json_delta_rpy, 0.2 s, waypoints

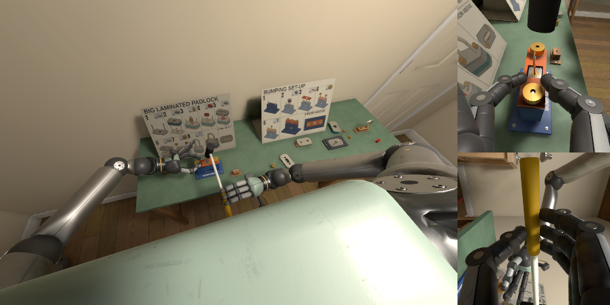R 271 -55 1025, -9 99 6, -12 -7 99, 12, tips 0 -16 145, 23 14 146, 0 13 147, -23 12 146. L 484 24 965, 3 -93 -36, -100 -2 -3, 16, tips 0 17 145, 23 -100 132, 0 -16 147, -23 -103 129. Base. Head -16 58. Camera 120 -20 1600, 50 -15 -85, -28 -96 0

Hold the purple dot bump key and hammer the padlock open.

{"right": {"position": {"x": 2.3, "y": 7.6, "z": 1.6}, "rotation": {"roll": -5.2, "pitch": 0.0, "yaw": 0.0}, "grip": 0.00, "thumb": {"thumb_x": 0.0, "thumb_y": 22.7, "thumb_z": -10.8}, "index": {"index_x": 0.0, "index_y": -12.3, "index_z": -4.9}, "middle": {"middle_x": 0.0, "middle_y": -11.5, "middle_z": -4.4}, "ring": {"ring_x": 0.0, "ring_y": -10.7, "ring_z": -4.5}}, "left": {"position": {"x": 0.1, "y": -0.1, "z": 0.0}, "grip": 0.13, "thumb": {"thumb_x": 0.0, "thumb_y": 1.0, "thumb_z": -0.1}, "index": {"index_x": 0.0, "index_y": -2.9, "index_z": -2.8}, "middle": {"middle_x": 0.0, "middle_y": 0.1, "middle_z": 0.0}, "ring": {"ring_x": 0.0, "ring_y": -0.4, "ring_z": -0.4}}, "base": {"forward": 0.1, "left": 0.0, "turn_left": 0.0}, "head": {"pan": 0.1, "tilt": -0.1}}
